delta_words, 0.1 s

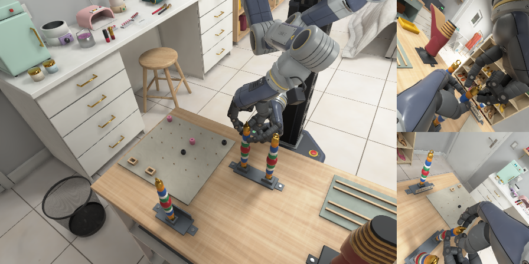R 84 458 466, 0 100 1, -97 0 24, 23, tips 15 28 124, 24 66 125, 6 66 126, -10 41 65, -21 39 59. L 85 497 467, -89 17 -43, -44 0 90, 6, tips 15 -33 124, 15 -62 125, 7 -45 63, -10 -43 56, -22 -42 51. Base. Camera 652, -7 71 70, 100 9 0

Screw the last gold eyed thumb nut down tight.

R down 1 ccw 11 open 1t500500500i500500500m500500500r500499501l500500500 L right 0 close 6t501487496i502513496m500500500r500501500l500500500 B500500500
